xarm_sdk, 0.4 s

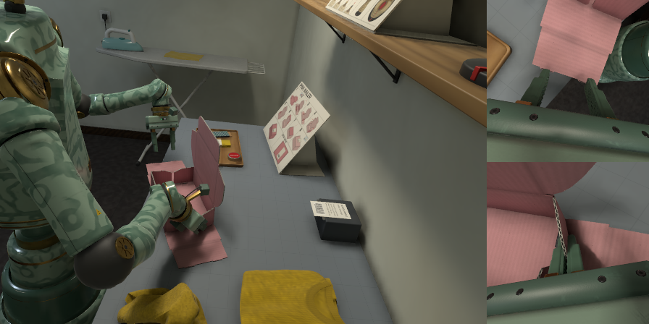R 436 -131 22, 56 29 -77, 41 -91 -4, 2. L 396 265 79, 2 -41 -91, -99 -15 4, 56. Base. Camera 201 -875 695, 37 79 -49, 93 -36 11
right.set_servo_cartesian([435.9, -130.8, 22.1, -176.9, -39.2, 22.5])
right.set_gripper_position(16)
left.set_servo_cartesian([396.3, 264.6, 78.8, 177.2, -23.8, -80.4])
left.set_gripper_position(429)
base.move(0.0, 0.0, 0.0)

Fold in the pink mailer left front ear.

right.set_servo_cartesian([436.0, -132.3, 20.8, -173.1, -40.6, 20.1])
right.set_gripper_position(0)
left.set_servo_cartesian([398.2, 283.0, 35.5, 179.8, -25.8, -87.5])
